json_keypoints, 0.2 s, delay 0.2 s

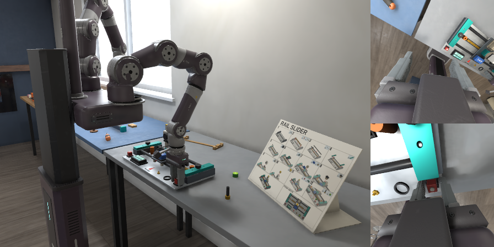R 260 -216 33, 1 0 -100, 0 -100 0, 37. L 304 351 351, 0 0 -100, 34 -94 0, 85. Base. Camera -410 -1140 567, 59 77 -24, 79 -61 -1
{"right": {"points": [259.3, -215.7, 153.4, 259.9, -187.3, 33.4, 259.8, -244.1, 33.4]}, "left": {"points": [303.5, 351.3, 470.9, 321.6, 301.9, 350.9, 285.6, 400.8, 350.9]}, "base": [0.0, 0.0, 0.000]}

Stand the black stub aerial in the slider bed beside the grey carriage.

{"right": {"points": [259.0, -214.6, 169.1, 259.8, -186.3, 49.0, 259.6, -243.1, 49.1]}, "left": {"points": [303.0, 351.8, 470.9, 321.3, 302.3, 350.9, 285.3, 401.2, 350.8]}, "base": [-0.1, 0.0, 0.000]}
